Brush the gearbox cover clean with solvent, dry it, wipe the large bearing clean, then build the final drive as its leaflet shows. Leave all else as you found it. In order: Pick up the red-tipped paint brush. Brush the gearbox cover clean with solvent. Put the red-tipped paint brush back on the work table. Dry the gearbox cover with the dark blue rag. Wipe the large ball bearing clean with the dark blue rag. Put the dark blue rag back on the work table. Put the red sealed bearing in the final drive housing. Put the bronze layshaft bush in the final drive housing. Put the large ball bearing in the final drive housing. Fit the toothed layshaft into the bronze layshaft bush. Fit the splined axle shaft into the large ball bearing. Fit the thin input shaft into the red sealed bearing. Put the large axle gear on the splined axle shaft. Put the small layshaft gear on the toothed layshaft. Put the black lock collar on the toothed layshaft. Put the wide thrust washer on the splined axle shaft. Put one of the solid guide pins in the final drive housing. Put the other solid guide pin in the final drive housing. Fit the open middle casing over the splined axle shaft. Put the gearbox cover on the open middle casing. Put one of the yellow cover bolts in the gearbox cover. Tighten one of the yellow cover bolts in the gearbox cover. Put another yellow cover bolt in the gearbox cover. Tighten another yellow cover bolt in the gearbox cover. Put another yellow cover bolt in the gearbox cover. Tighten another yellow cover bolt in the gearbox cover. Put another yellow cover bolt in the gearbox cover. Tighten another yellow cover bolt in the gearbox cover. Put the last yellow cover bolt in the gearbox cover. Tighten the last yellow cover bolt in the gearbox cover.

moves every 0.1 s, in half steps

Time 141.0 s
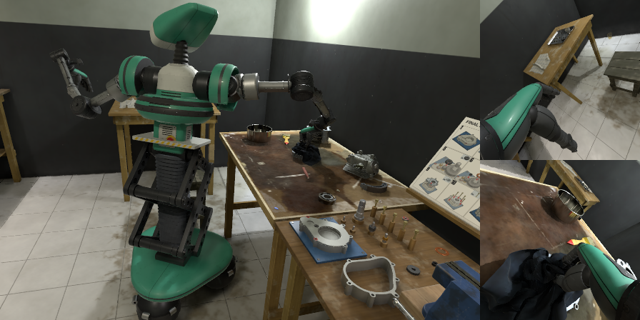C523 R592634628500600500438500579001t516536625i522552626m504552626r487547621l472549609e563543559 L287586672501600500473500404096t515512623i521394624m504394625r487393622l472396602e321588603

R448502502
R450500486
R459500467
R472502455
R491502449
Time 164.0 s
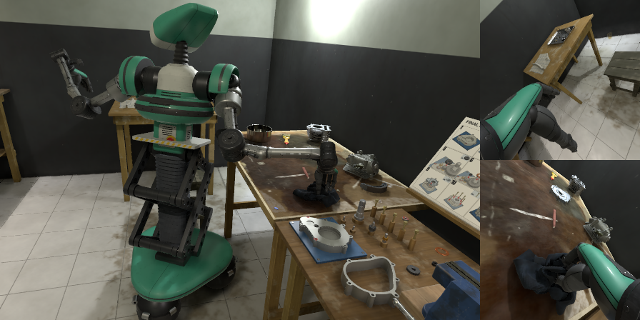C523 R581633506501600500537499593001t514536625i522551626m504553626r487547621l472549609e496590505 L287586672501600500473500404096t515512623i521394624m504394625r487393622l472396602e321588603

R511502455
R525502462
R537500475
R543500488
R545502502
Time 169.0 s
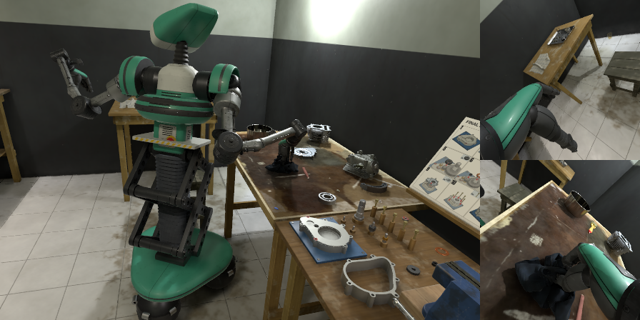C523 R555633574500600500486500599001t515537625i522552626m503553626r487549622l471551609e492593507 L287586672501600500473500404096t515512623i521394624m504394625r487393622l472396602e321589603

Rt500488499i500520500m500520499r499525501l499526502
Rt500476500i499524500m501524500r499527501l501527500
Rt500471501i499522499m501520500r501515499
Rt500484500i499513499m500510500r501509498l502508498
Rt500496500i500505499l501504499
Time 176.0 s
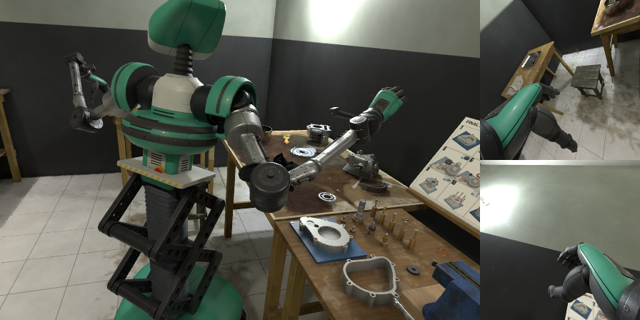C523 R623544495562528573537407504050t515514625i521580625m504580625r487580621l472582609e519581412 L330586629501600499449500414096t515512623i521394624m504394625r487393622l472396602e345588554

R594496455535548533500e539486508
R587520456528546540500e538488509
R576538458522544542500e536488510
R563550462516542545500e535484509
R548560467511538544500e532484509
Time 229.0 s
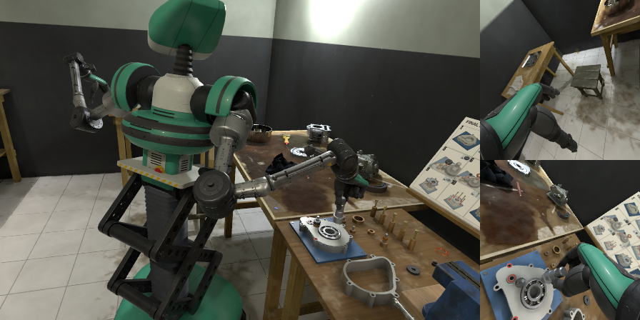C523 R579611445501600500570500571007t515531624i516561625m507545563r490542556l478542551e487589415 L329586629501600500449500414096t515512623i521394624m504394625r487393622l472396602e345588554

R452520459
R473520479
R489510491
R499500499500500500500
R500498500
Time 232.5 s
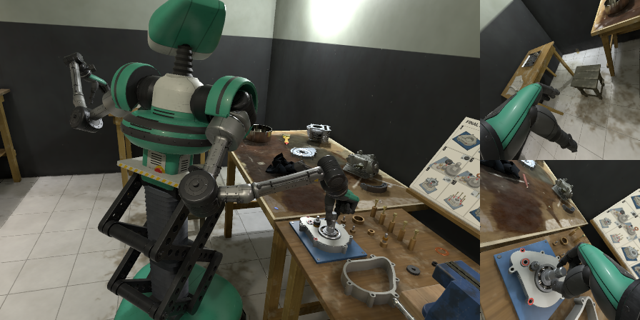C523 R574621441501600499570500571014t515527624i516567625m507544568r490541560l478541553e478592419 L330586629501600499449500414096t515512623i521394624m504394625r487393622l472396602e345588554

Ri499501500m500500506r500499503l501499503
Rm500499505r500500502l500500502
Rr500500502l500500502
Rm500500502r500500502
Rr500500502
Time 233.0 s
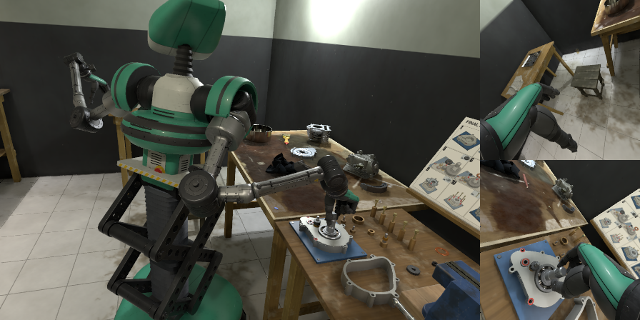C523 R574621441501600499570500571014t515526624i515568625m507543573r490541564l478540558e478592419 L330586629501600499449500414096t515512623i521394624m504394625r487393622l472396602e345588554

R500484500t500501500r500499503l501499502
R500458500t500507499i501493499m500500499r500499501l500500501
R516444499t500501500i500498500m500500501r500499501l500500501
R545446499500496500500t500505499i500495499m499500500
R581466497501492501500t501513496i502488496m500500498r500501498l500500498
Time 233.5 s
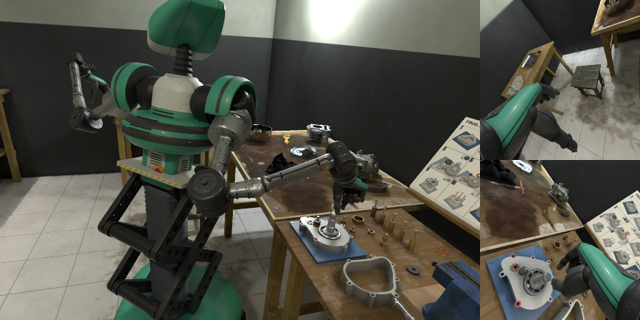C523 R580610441501600499569500573007t516531623i516563625m506543574r490540566l478539559e484589415 L329586629501600499449500414096t515512623i521394624m504394625r487393622l472396602e345588554

R611490494501490501500t501518495i502484495m500500497r500500497l501500497
R626508493501490501500t499495502i499505502m500500501r500500501l500500501
R632510496500490500500l500500502
R619524497499490499500
R594548496499492499500
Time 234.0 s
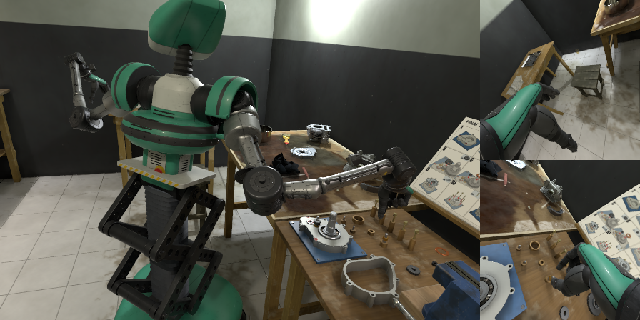C523 R611614440499600500561501579009t515530625i515564626m506543574r490540566l478539559e516584413 L330586629501600499449500414096t515512623i521394624m504394625r487393622l472396602e345588554

R560564497499494499500
R526562498499498499500
R506544497
R499520499
hold
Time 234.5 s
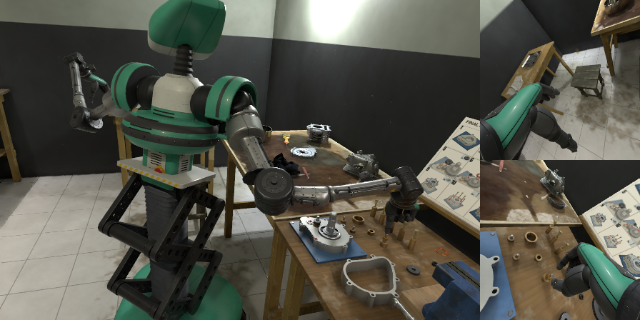C523 R616625439499600500560501580010t515529625i515564626m506543574r490540566l478539559e522586416 L329586629501600499449500414096t515512623i521394624m504394625r487393622l472396602e345588554

hold
hold
R500522500e499500499
R500542500
R501546499
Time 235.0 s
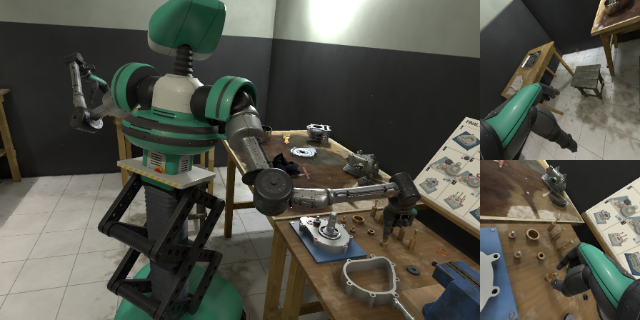C523 R616630439499600499560501580010t515529625i515564626m506543574r490540566l478539559e522586416 L329586629501600499449500414096t515512623i521394624m504394625r487393622l472396602e345589554

R501538499
R500522500
hold
R500500500
hold
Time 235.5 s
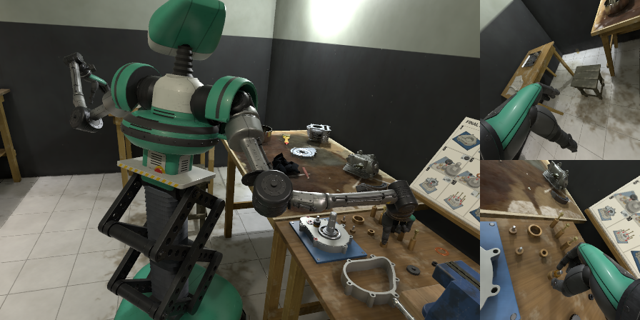C523 R616634439499600499560501580010t515529625i515564626m506543574r490540566l478539559e522588417 L329586629501600499449500414096t515512623i521394624m504394625r487393622l472396602e345588554

Rt500505500i500496500
Rt500507500i500494500
Rt500507500i500494500
Rt500506500i501494500
Rt500503499i500497499
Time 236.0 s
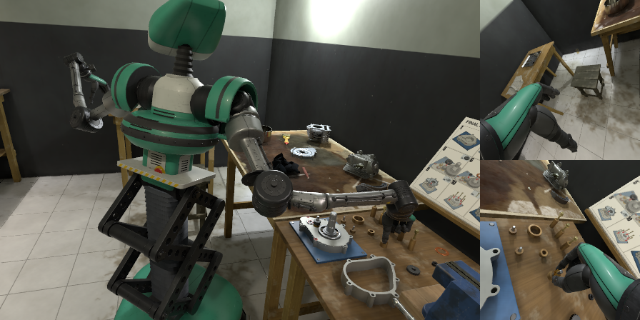C523 R617634439499600499560501580001t515535625i516559626m506543574r490540566l478539559e522588417 L329586629501600499449500414096t515512623i521394624m504394625r487393622l472396602e345588554

Rt501507497i501493497m500500499r500500499
Rt501511496i502489496m500500497r500500497l501500497
Rt501513496i502488496
Rt501512496m500500497r500500497
Rm500500497r500500497l501500498
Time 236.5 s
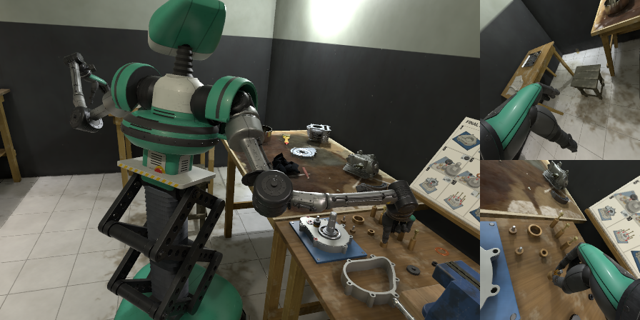C523 R617634439499600499560501580000t515536624i516558626m506544571r491540562l479539556e522588417 L330586629501600499449500414096t515512623i521394624m504394625r487393622l472396602e345588554

Rm500500497l500500498
Rm500500497r500500497l500500498
Rm500500497r500500497l500500498
R500496500
R500480500m500500497r499501498l500501498
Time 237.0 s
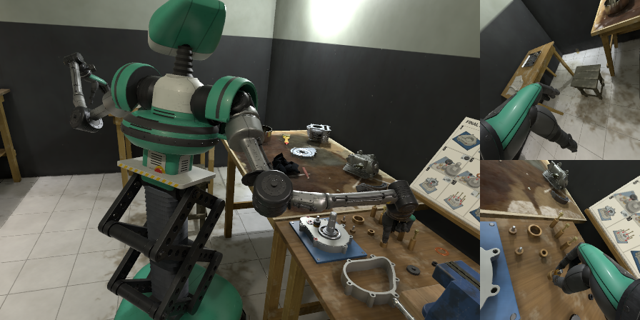C523 R617634439499600499560501580000t515536624i516558626m506544566r491540559l479539553e522588417 L330586629501600499449500414096t515512623i521394624m504394625r487393622l472396602e345588554

R500460500
R500432500
R494412503t502511496m500501498r500501499l500501499
R469408507500498500500
R437420514
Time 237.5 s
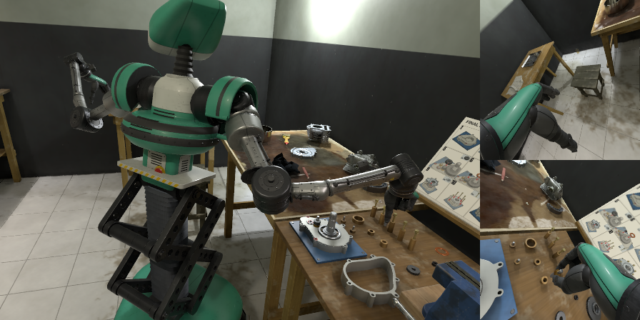C523 R613614440500600499560500580001t515536624i516558626m507545563r490541557l478541551e521584414 L330586629500600499449500414096t515512623i521394624m504394625r487393622l472396602e345588554

R404452522r500501499l500501499e422506482
R383482528e397514488
R371498531503500500500e383520499
R370502532
R369504535
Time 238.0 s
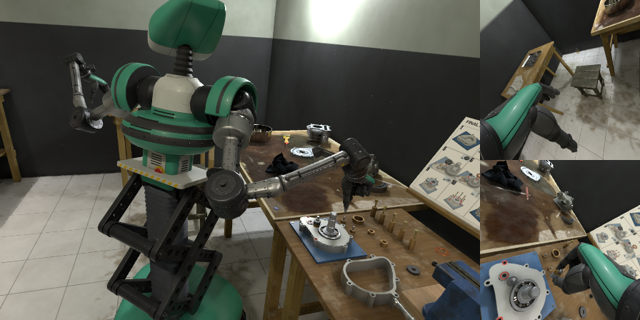C523 R581610448501600500560499580001t515536624i516558626m507545563r490542556l478542551e494588413 L329586629501600499449500414096t515512623i521394624m504394625r487393622l472396602e345589554

R374506534503500503500
R395530528e388510540
R424556520e402486529
R460564512e439470510
R486554505e470472497
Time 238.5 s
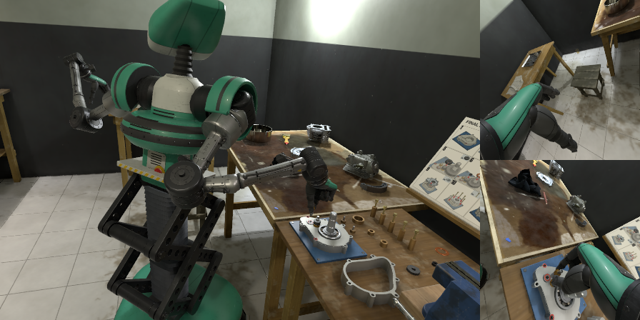C523 R561621454500600501560499580001t515536624i516558626m507545563r490542556l478542551e468586420 L329586629501600499449500414096t515512623i521394624m504394625r487393622l472396602e345588554

R499532499503500500500e490482495
hold
R500500500
hold
hold
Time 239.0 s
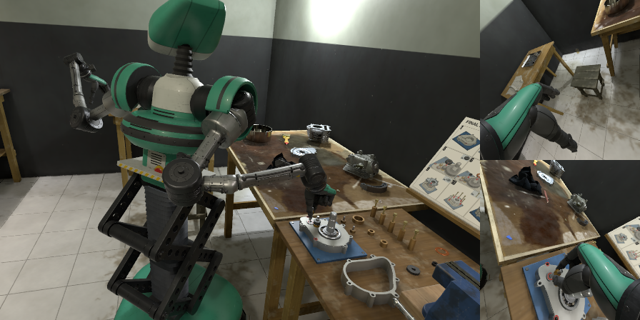C523 R561623454501600502560498580001t515536624i516558626m507545563r490542556l478542551e467584419 L329586629501600499449500414096t515512623i521394624m504394625r487393622l472396602e345588554

R501502499503500497500
R501506499507500493500e488496505
R501506499e490488498
Re496484493
R500502500e499480490
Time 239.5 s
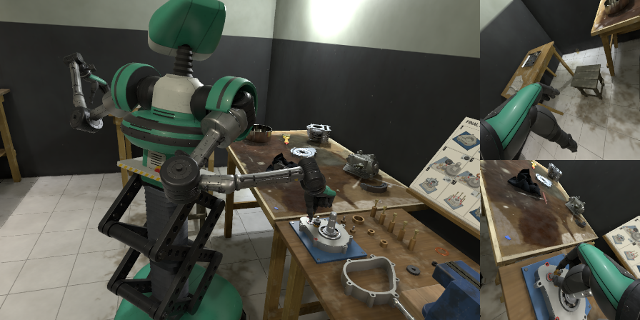C523 R562624454504600505560494580001t515536624i516558626m507545563r490542556l478542551e465583419 L329586629501600499449500414096t515512623i521394624m504394625r487393622l472396602e345589554

R500504500e499480490
R500506500e500484492
Re500484492
hold
hold
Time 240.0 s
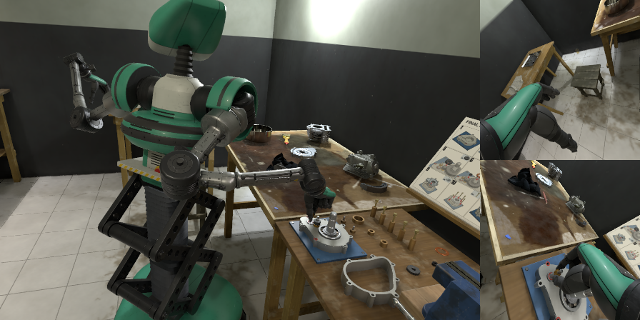C523 R561625454504600505560494580001t515536624i516558626m507545563r490542556l478542551e466578417 L330586629501600499449500414096t515512623i521394624m504394625r487393622l472396602e345589554

hold
R500504500e500494497
R500508500e505486493
R500506500e497488494
Re500494497
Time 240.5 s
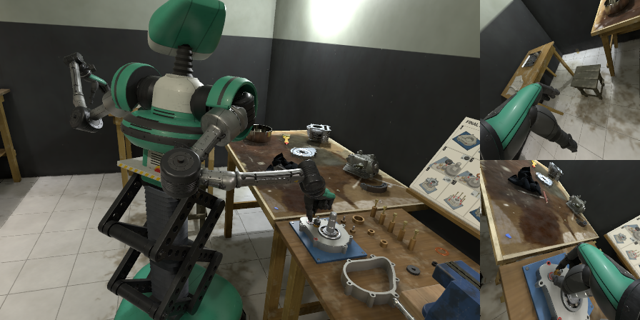C523 R561627454504600505560494580001t515536624i516558626m507545563r490542556l478542551e466576416 L330586629501600499449500414096t515512623i521394624m504394625r487393622l472396602e345588554

hold
hold
hold
Rt501508498i501491497r500501500
Rt500503499i500497499
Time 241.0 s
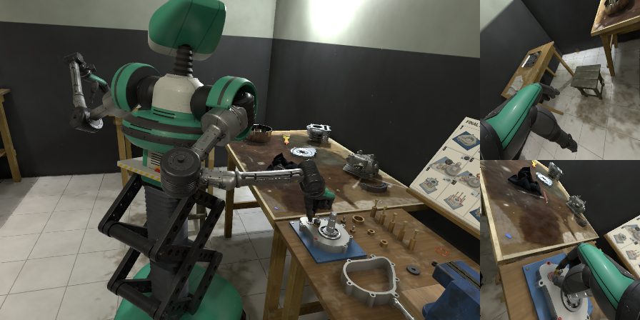C523 R561626454504600505560494580001t515535624i516558626m507545563r490542556l478542551e466576416 L330586629501600499449500414096t515512623i521394624m504394625r487393622l472396602e345589554

Rt500499500i500501500r500499500
Rt500499500r500499500
Rt500499500i500502500
Rt501498500i500502500
Rt500496500i499504500
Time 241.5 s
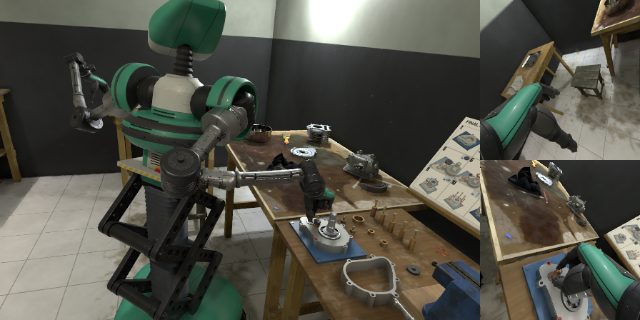C523 R561626454504600505560494580005t515533624i516561626m507545563r490542556l478542551e466576416 L329586629501600499449500414096t515512623i521394624m504394625r487393622l472396602e345589554

Rt500497500m500500502r500500501l500499501
Rm500501504r500498503
Rm500500505r500499506l501498505
Rm500498507r500499504l501499503
Rt500499500m500499506r500500503l501499506
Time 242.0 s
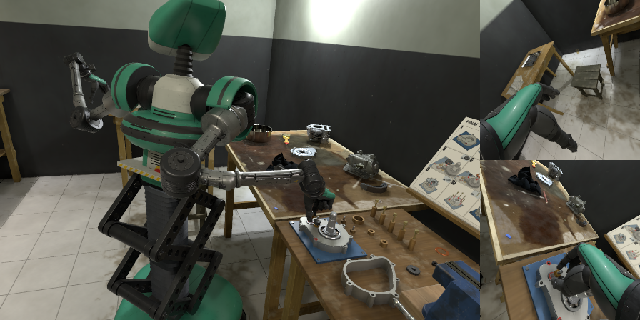C523 R561626454504600505560494580008t515530624i515564626m507544570r490540561l479540555e466576416 L329586629501600499449500414096t515512623i521394624m504394625r487393622l472396602e345589554

Rm500499504r500500502
Rm499500502r500500502l500499504
Rm499500502r500500502
R500498500r500500502
R500484500m500500501r500500502e502480490
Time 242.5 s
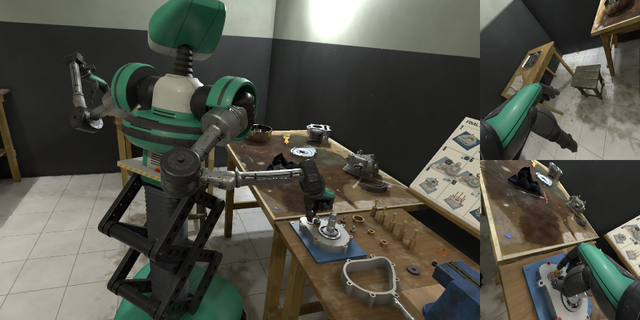C523 R561626454503600505560494580009t515530624i515564626m506543574r490540565l478539559e466576416 L330586629501600499449500414096t515512623i521394624m504394625r487393622l472396602e345589554

R500468500e501458483
R500464500e504464486
R500470500
R500480500
hold
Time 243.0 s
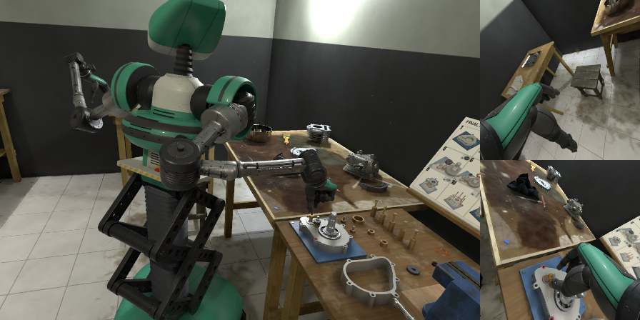C523 R561619454504600505560494580009t515530624i515564626m506543574r490540565l479539559e466569413 L329586629501600499449500414096t515512623i521394624m504394625r487393622l472396602e345588554

hold
hold
Rt500499500i500502500m500500501
Rt500490502i500512502m500501510
Rt500476502i503526502m499514535
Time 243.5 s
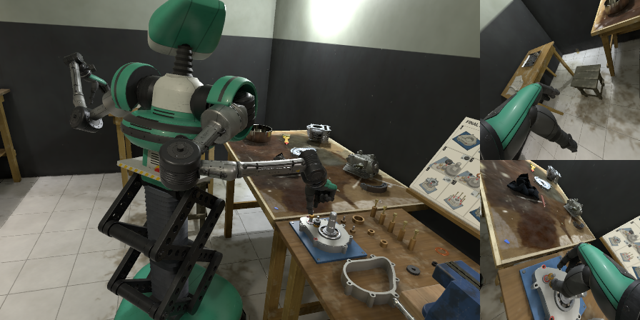C523 R561619453504600505560494580019t515524626i515572627m506543581r490540565l479539559e466570413 L329586629501600499449500414096t515512623i521394624m504394625r487393622l472396602e345588554

Rt500466500i507534499m498537547
Rt500468497i507527497m500553537
Ri506516496m501548515
Ri503506498m502529502
hold
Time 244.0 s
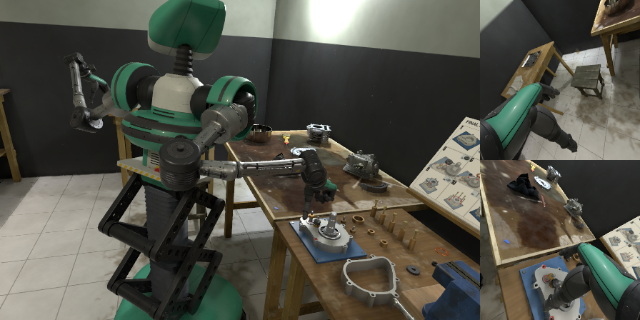C523 R561619453504600505560494580096t515488623i523603625m506604625r490540565l479539559e466570413 L329586629501600499449500414096t515512623i521394624m504394625r487393622l472396602e345588554

hold
hold
hold
hold
hold
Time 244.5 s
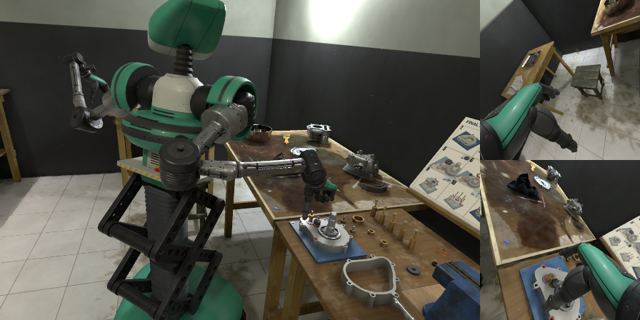C523 R561619453504600505560494580096t515488623i524603625m507606625r490540565l479539559e466570413 L329586629501600499449500414096t515512623i521394624m504394625r487393622l472396602e345588554

hold
hold
hold
hold
R522482491500504500500t500505501i501500500m500499500e517512495
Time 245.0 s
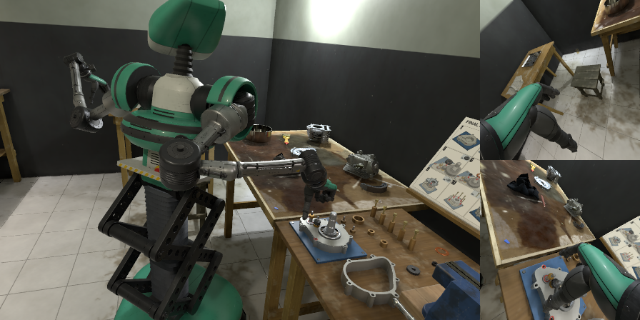C523 R562619453503600505560494580096t515488623i524603625m507606625r490540565l479539559e466570413 L329586629501600499449500414096t515512623i521394624m504394625r487393622l472396602e345588554

R546462480501512501500t500510501i500495500m500493500e540528491
R572448467501520501500t500509501i500491500m500488500e565560495
R591446455501528501500t500507500m500495500e582574498
R604460448504542502500i500500498m500495500e597580509
R612476447506554503500t500502500i500501499e592556506
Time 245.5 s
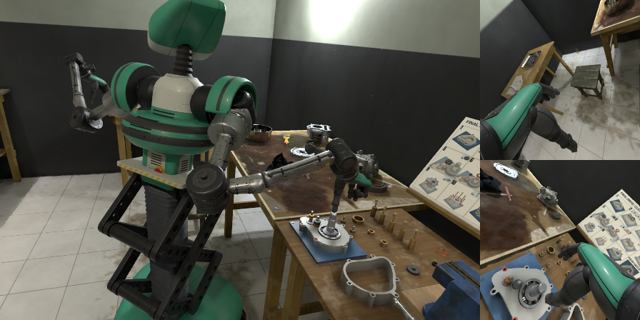C523 R584607443503600507579493561081t515500624i524595625m506596625r490540566l479539559e483584413 L329586629501600499449500414096t515512623i521394624m504394625r487393622l472396602e345588554

R614490447506562503500e581520497
R614498447506566503500
R613500446507568502500
R612500447507570502500
R612500447504570502500
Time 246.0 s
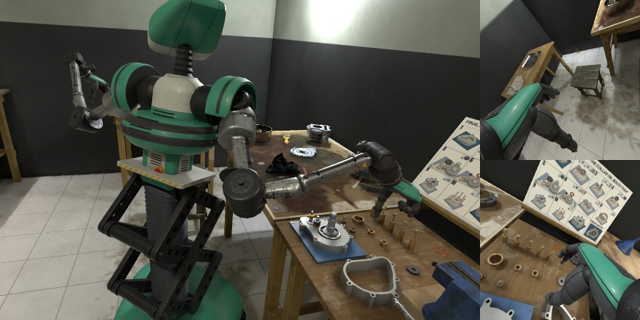C523 R613606429505599512600495505079t515500624i524594625m506594625r490540566l479539559e505585411 L329586629501600499449500414096t515512623i521394624m504394625r487393622l472396602e345588554

R610502449504568502500
R612502447504568502500
R613502449506570503500
R613502449504568502500
R610510449504562502500e604454538
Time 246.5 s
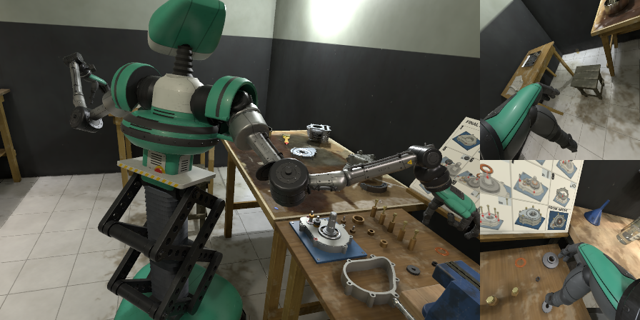C523 R643607415509599513585499447079t515500624i524594625m506594625r490540566l479539559e531579416 L330586629501600499449500414096t515512623i521394624m504394625r487393622l472396602e345588554

R599540454503548500500
R585572460500534500500
R565594471499518499500
R546596480
R529580484
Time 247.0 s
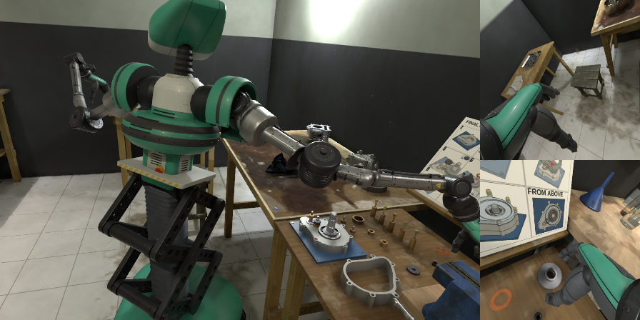C523 R661626407511599513572501430079t515500624i524594625m506594625r490540566l479539559e552572430 L330586629501600499449500414096t515512623i521394624m504394625r487393622l472396602e345588554

R519556488
R510530493
hold
hold
hold
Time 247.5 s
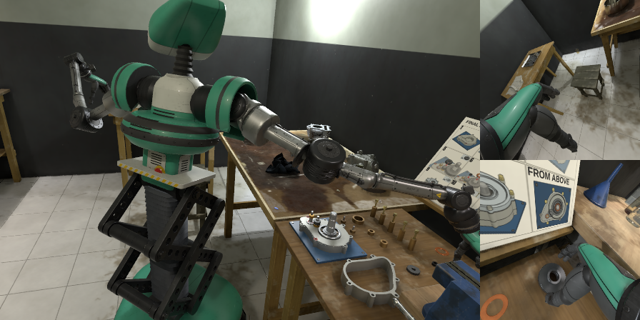C523 R663631406512599512572500430079t515500624i524594625m506594625r490540566l479539559e557572435 L330586629501600499449500414096t515512623i521394624m504394625r487393622l472396602e345588554

R499514499
R500528500499502501500
R500534500
R503526500
R500516500
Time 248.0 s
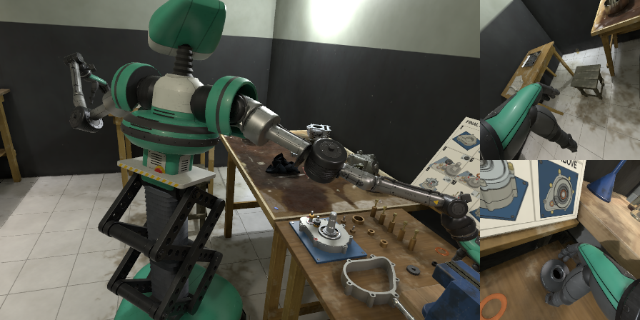C523 R663638406511599511571500430079t515500624i524594625m506594625r490540566l479539559e559573439 L330586629501600499449500414096t515512623i521394624m504394625r487393622l472396602e345588554

R500504500
hold
hold
hold
R500504500
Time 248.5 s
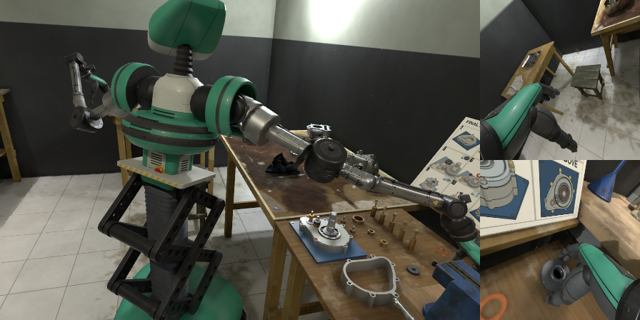C523 R663638406511599511571500430079t515500624i524594625m507594625r490540566l479539559e559573439 L330586629501600499449500414096t515512623i521394624m504394625r487393622l472396602e345588554

R500508500
R500500500
hold
hold
hold
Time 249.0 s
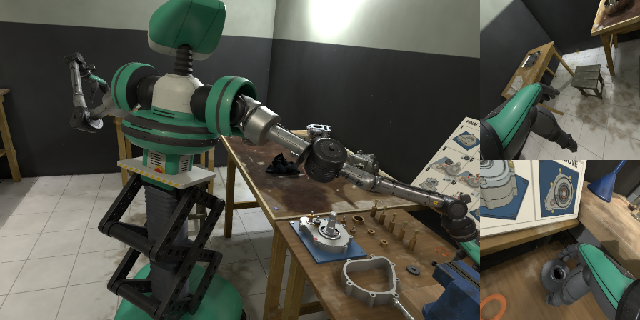C523 R663638406511599511571500430079t515500624i524594625m506594625r490540566l479539559e559573440 L330586629501600499449500414096t515512623i521394624m504394625r487393622l472396602e345588554

hold
hold
R499500499t500504500i500497500m500497500
Rt500506500i500495500m500495500
Rt500506500i500495500m500495500
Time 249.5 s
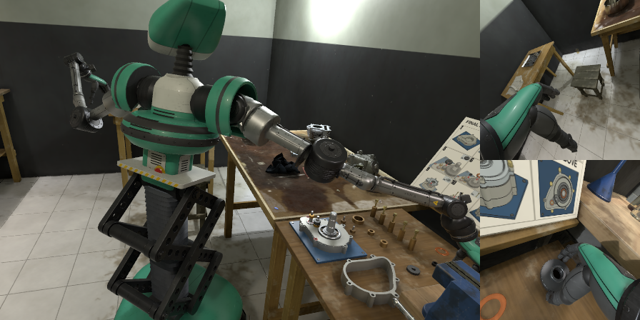C523 R663638406511599511571500430072t515504624i524590625m507591625r490540566l479539559e559573439 L330586629501600499449500414096t515512623i521394624m504394625r487393622l472396602e345588554

Rt500506500i500495500m500495500
Rt500501500i500495500m500495500
Ri500495500m500495500
Ri500499500m500495500
Rt500506500i500498500m500498500
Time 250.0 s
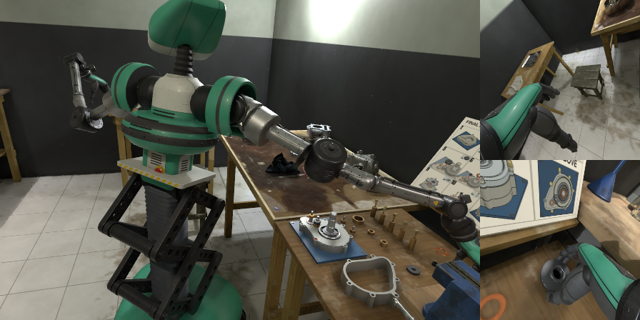C523 R663638406511599511571500430067t515505624i524586625m507586625r490540566l479539559e559573439 L330586629501600499449500414096t515512623i521394624m504394625r487393622l472396602e345588554

Rt500515500i500495500m500496500r500500498l500501498
R499502501t501522499i499490500m499492499r500500497l501500497
Rt501522499i499490500m499491499l501501497
R500502500t501522498i499488499m500489498r500500497l501501498
Rr500500497l500500498
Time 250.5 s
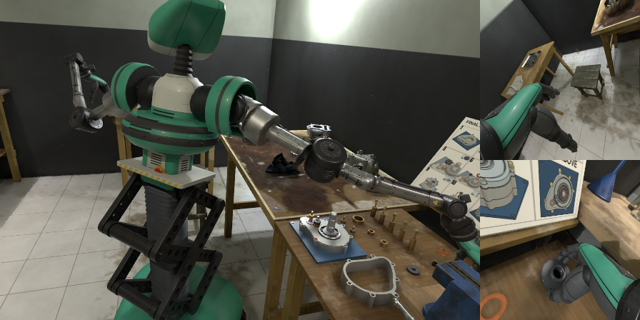C523 R662638406511599511571500430063t515508625i524586625m506587625r491540562l479540556e559573439 L329586629501600499449500414096t515512623i521394624m504394625r487393622l472396602e345588554

Rl500500498
Ri499489500r500500497l500500498
hold
Rr500501497l500501498
hold
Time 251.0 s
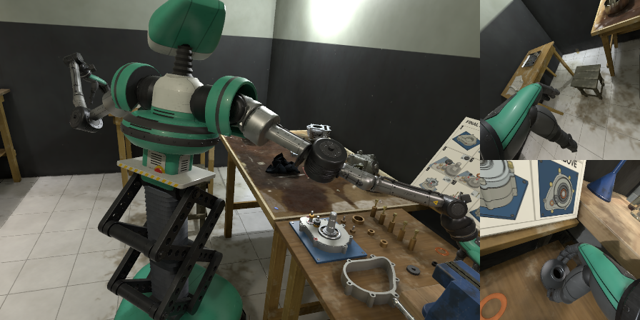C523 R662638406511599511571500430063t515508625i524586625m506586625r491541558l479541553e559573439 L329586629501600499449500414096t515512623i521394624m504394625r487393622l472396602e345588554

R500500500
R500498500r499501499l500501498
R499490501
R494478503500498500500
R481462506500496500500i500491499m500489499r500502499e461508451
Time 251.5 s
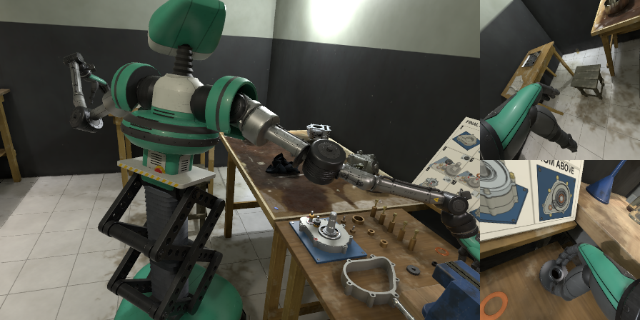C523 R662635406511599512572500430036t516526623i523575625m506578624r490542556l478542551e557573436 L330586629501600499449500414096t515512623i521394624m504394625r487393622l472396602e345588554

R473442509500496500500t500509498i500493499m500490499r500501500l500500501e448512442
R463422510499494499500t500507499i500493499m500492500r500501501e442514442
R463426512500492500500t499495502i500499501m500500502r500498510l501497509e451510455
R477456507t499496502i501498501m500498502
Rt499498502i501498501m500497501
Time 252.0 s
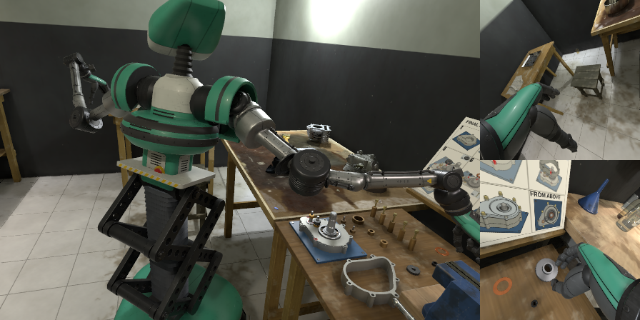C523 R654620409511599512575500433028t515527624i524569625m506571625r490541565l479539559e545576424 L329586629501600499449500414096t515512623i521394624m504394625r487393622l472396602e345589554

Ri500495500m500495500
Rt500503500i500495500m500495500
R500498500t500504500i500494500m500495500
Rt500504500i500495500m500495500
Rt500504500i500494500m500495500
